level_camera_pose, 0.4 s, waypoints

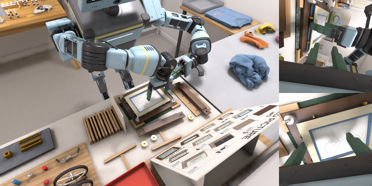R 85 662 565, -14 99 -8, -84 -17 -51, 101. L 165 609 651, -82 27 -50, -23 -96 -14, 32. Base. Camera 706, -1 75 66, 100 1 0
R521665391486599492416483449101 L541652413418527450477404486032 B500500500

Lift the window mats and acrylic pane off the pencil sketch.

R524666393485599491416483449100 L541652413418527450477404485032
